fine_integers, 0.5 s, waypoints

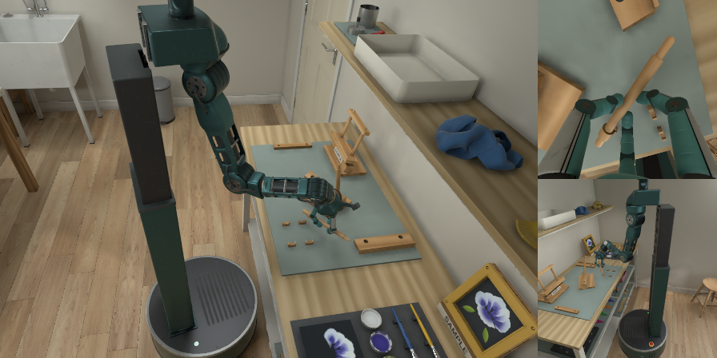R 434 -229 75, 11 -3 -99, -92 -37 -9, 24, tips 0 -15 153, 20 11 152, -20 11 153. Base. Camera -144 -913 1035, 33 68 -66, 92 -39 6
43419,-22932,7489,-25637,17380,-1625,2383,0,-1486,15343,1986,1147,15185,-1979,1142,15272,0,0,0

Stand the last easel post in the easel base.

42295,-15443,10753,-26096,12262,-8588,879,0,699,14119,1611,961,15043,-1215,763,14996,2,0,2
